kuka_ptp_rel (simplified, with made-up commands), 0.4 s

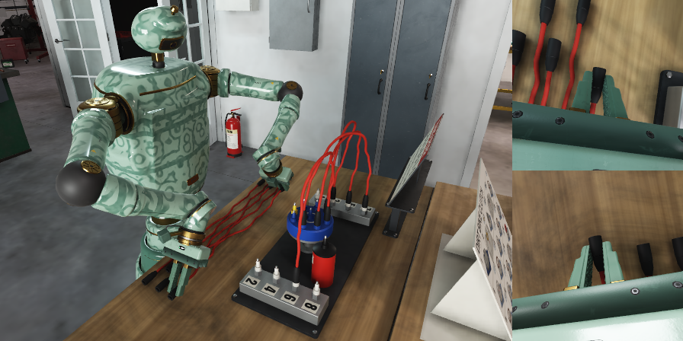R joints 93 51 -123 116 96 -112 21, 382 -365 39, 0 -56 -83, -100 0 0, 16. L joints 92 26 -120 110 109 -117 37, 393 226 39, 4 56 -83, 100 -5 2, 16. Torso joints 339. Base. Camera 897 -832 709, -45 77 -46, 87 50 -2

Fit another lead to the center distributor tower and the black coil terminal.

R: PTP_REL {A1 5.31, A2 6.69, A3 5.66, A4 5.25, A5 2.48, A6 4.62, A7 1.87}
R: GRIP(0.2)
L: PTP_REL {A1 4.36, A2 6.62, A3 6.07, A4 6.31, A5 -1.40, A6 5.63, A7 2.87}
L: GRIP(0.2)
